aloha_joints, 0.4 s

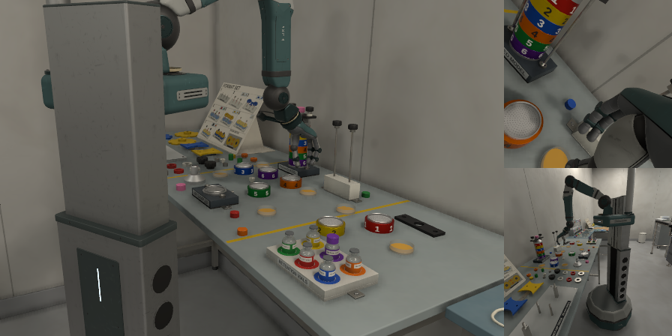R joints 29 52 126 -36 -5, 465 -214 100, -1 -6 -100, 91 -42 2, 35, tips 15 22 125, 23 72 126, 6 72 125. Torso joints 848. Base. Camera -742 -731 444, 83 48 -27, 51 -86 1
[0.513, 0.913, 2.194, -0.632, -0.094, 0.36, 0.015, 0.022, 0.125, 0.023, 0.072, 0.126, 0.006, 0.072, 0.125, 0.848, 0.000, 0.000, 0.000]

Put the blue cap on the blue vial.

[0.462, 1.032, 1.854, -0.421, -0.108, 0.36, 0.015, 0.022, 0.125, 0.023, 0.072, 0.126, 0.006, 0.072, 0.125, 0.848, 0.000, 0.000, 0.000]
